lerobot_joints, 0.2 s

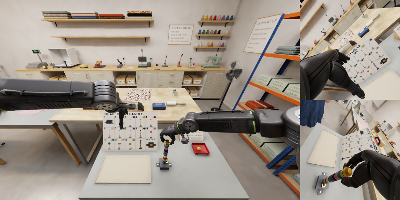R joints 106 43 -124 106 97 -29 -4, 508 -107 252, 0 -3 -100, 49 87 -2, 32, tips 13 17 105, 20 61 106, 5 62 106, -8 34 55, -18 33 50. L joints 127 40 -114 118 78 -69 81, 502 113 424, 0 0 -100, -100 0 0, 81, tips 13 10 103, 18 -89 104, 3 -90 105, -11 -90 102, -24 -88 86. Torso joints 823. Base. Camera 145 -1 737, 86 -2 -51, -2 -100 0
{"right_j1.pos": 106.2, "right_j2.pos": 43.2, "right_j3.pos": -124.5, "right_j4.pos": 106.4, "right_j5.pos": 97.2, "right_j6.pos": -29.0, "right_j7.pos": -3.7, "right_grip.pos": 39, "right_thumb_x.pos": 12.9, "right_thumb_y.pos": 17.2, "right_thumb_z.pos": 104.7, "right_index_x.pos": 19.8, "right_index_y.pos": 61.4, "right_index_z.pos": 105.6, "right_middle_x.pos": 5.1, "right_middle_y.pos": 61.7, "right_middle_z.pos": 105.7, "right_ring_x.pos": -8.1, "right_ring_y.pos": 33.7, "right_ring_z.pos": 55.1, "right_little_x.pos": -17.9, "right_little_y.pos": 32.8, "right_little_z.pos": 50.1, "left_j1.pos": 127.1, "left_j2.pos": 40.0, "left_j3.pos": -113.8, "left_j4.pos": 118.4, "left_j5.pos": 78.2, "left_j6.pos": -69.2, "left_j7.pos": 80.6, "left_grip.pos": 100, "left_thumb_x.pos": 12.7, "left_thumb_y.pos": 10.4, "left_thumb_z.pos": 103.3, "left_index_x.pos": 17.7, "left_index_y.pos": -89.1, "left_index_z.pos": 104.2, "left_middle_x.pos": 3.4, "left_middle_y.pos": -89.6, "left_middle_z.pos": 105.2, "left_ring_x.pos": -10.5, "left_ring_y.pos": -90.1, "left_ring_z.pos": 102.1, "left_little_x.pos": -23.6, "left_little_y.pos": -87.9, "left_little_z.pos": 85.7, "t1.pos": 822.6, "forward.pos": 0.0, "left.pos": 0.0, "turn_left.pos": 0.0}

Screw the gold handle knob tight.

{"right_j1.pos": 93.3, "right_j2.pos": 42.2, "right_j3.pos": -107.5, "right_j4.pos": 92.4, "right_j5.pos": 123.1, "right_j6.pos": -50.4, "right_j7.pos": -57.5, "right_grip.pos": 40, "right_thumb_x.pos": 13.1, "right_thumb_y.pos": 17.7, "right_thumb_z.pos": 104.7, "right_index_x.pos": 19.8, "right_index_y.pos": 61.5, "right_index_z.pos": 105.5, "right_middle_x.pos": 5.1, "right_middle_y.pos": 60.8, "right_middle_z.pos": 105.6, "right_ring_x.pos": -8.1, "right_ring_y.pos": 33.7, "right_ring_z.pos": 55.1, "right_little_x.pos": -17.8, "right_little_y.pos": 33.0, "right_little_z.pos": 49.7, "left_j1.pos": 127.1, "left_j2.pos": 40.1, "left_j3.pos": -113.8, "left_j4.pos": 118.5, "left_j5.pos": 78.2, "left_j6.pos": -69.2, "left_j7.pos": 80.6, "left_grip.pos": 100, "left_thumb_x.pos": 12.7, "left_thumb_y.pos": 10.4, "left_thumb_z.pos": 103.3, "left_index_x.pos": 17.7, "left_index_y.pos": -89.1, "left_index_z.pos": 104.2, "left_middle_x.pos": 3.4, "left_middle_y.pos": -89.6, "left_middle_z.pos": 105.2, "left_ring_x.pos": -10.5, "left_ring_y.pos": -90.1, "left_ring_z.pos": 102.1, "left_little_x.pos": -23.6, "left_little_y.pos": -87.9, "left_little_z.pos": 85.7, "t1.pos": 822.8, "forward.pos": 0.2, "left.pos": 0.0, "turn_left.pos": 0.0}
